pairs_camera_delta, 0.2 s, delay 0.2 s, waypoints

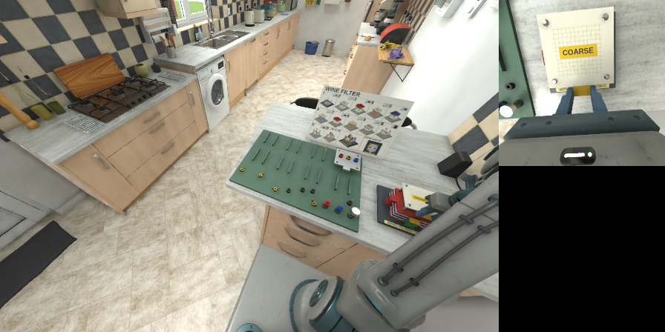R 622 176 582, 8 52 85, 90 33 -29, 31. Base. Camera 670, 0 -65 -76

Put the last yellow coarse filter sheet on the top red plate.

position x=+0 y=+8 z=+10 rotation rx=+0.4 ry=+0.0 rz=+0.2 grip=-16 | base forward=+0 left=+0 turn_left=+0.0
